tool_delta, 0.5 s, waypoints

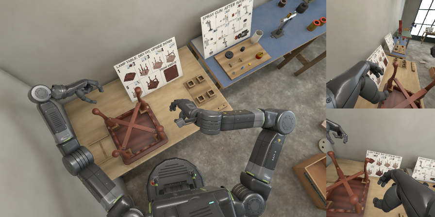R 52 767 222, -37 92 -10, -23 2 97, 39, tips 15 20 124, 23 74 125, 7 74 125, -10 40 66, -22 39 59. L -307 768 314, 60 77 -21, -36 3 -93, 46, tips 15 -16 125, 24 -77 125, 6 -77 125, -10 -40 66, -21 -39 60. Base. Camera 1181, 0 95 31, 100 0 0

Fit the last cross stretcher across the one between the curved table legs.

done
